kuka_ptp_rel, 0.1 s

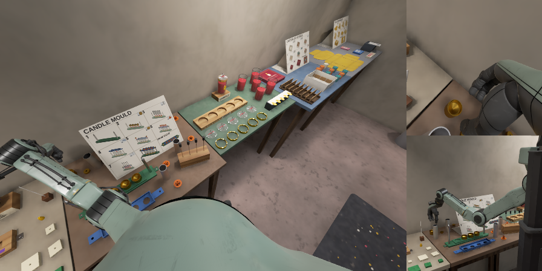R joints -55 46 71 -12 -83 18, 537 607 125, -1 -2 -100, 82 57 -2, 52, tips 19 21 149, 31 92 150, 8 92 150, -13 48 80. Torso joints 575. Base. Camera 105 -13 749, 62 -11 -78, -17 -99 0

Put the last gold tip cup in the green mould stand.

PTP_REL {A1 -0.07, A2 0.12, A3 -2.98, A4 -0.19, A5 2.79, A6 0.68}
